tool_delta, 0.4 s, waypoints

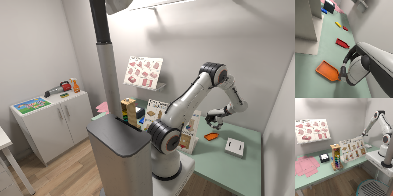R 481 700 904, -1 100 0, -47 -1 88, 4, tips 25 48 154, 26 83 156, 9 64 89, -15 61 79, -31 59 72. Base. Camera 1561, -2 42 91, 100 5 0

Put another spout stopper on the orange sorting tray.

R493464521501500509497t501506498i501494497m500499501r500500500l501500500 B500500500
